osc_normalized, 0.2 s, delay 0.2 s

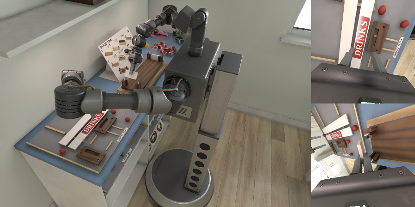R 466 -133 171, 0 58 -82, 0 -82 -58, 7. L 521 274 128, 0 -22 -98, -100 -1 0, 52. Base. Camera -108 885 948, 27 -69 -67, -92 -39 3

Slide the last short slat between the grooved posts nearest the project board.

[0.002, -0.002, -0.005, -0.005, -0.002, 0.001, 1.00, 0.013, 0.045, -0.082, 0.093, 0.003, 0.001, 0.05, 0.000, 0.000, 0.000]
